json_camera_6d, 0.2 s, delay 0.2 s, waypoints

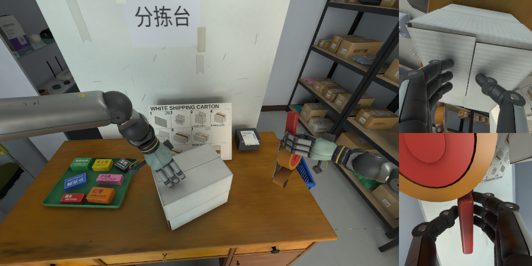R 346 17 664, -64 -33 70, -77 33 -54, 16, tips 0 -17 144, 23 17 147, 0 16 147, -23 16 146. L -92 142 610, 35 69 64, -46 -46 76, 37, tips 0 26 144, 23 -27 146, 0 -29 146, -23 -29 146. Base. Head -11 40. Camera 718, 0 -76 -65
{"right": {"position": [0.346, 0.017, 0.664], "rotation": [0.056, 0.883, 0.466, -0.771, 0.335, -0.542], "gripper": 0.016, "thumb": [0.000, -0.017, 0.144], "index": [0.023, 0.017, 0.147], "middle": [0.000, 0.016, 0.147], "ring": [-0.023, 0.016, 0.146]}, "left": {"position": [-0.092, 0.142, 0.610], "rotation": [-0.814, 0.560, -0.154, -0.462, -0.463, 0.757], "gripper": 0.037, "thumb": [0.000, 0.026, 0.144], "index": [0.023, -0.027, 0.146], "middle": [0.000, -0.029, 0.146], "ring": [-0.023, -0.029, 0.146]}, "base": [0.000, 0.000, 0.000], "head": [-0.192, 0.702]}

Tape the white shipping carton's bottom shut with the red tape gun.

{"right": {"position": [0.343, -0.009, 0.695], "rotation": [-0.191, 0.917, 0.350, -0.781, 0.074, -0.620], "gripper": 0.001, "thumb": [0.000, 0.012, 0.128], "index": [0.023, -0.001, 0.140], "middle": [0.000, 0.000, 0.140], "ring": [-0.023, 0.001, 0.140]}, "left": {"position": [-0.092, 0.145, 0.612], "rotation": [-0.812, 0.563, -0.155, -0.464, -0.460, 0.758], "gripper": 0.042, "thumb": [0.000, 0.030, 0.145], "index": [0.023, -0.029, 0.147], "middle": [0.000, -0.029, 0.146], "ring": [-0.023, -0.029, 0.146]}, "base": [0.000, 0.000, 0.000], "head": [-0.192, 0.702]}
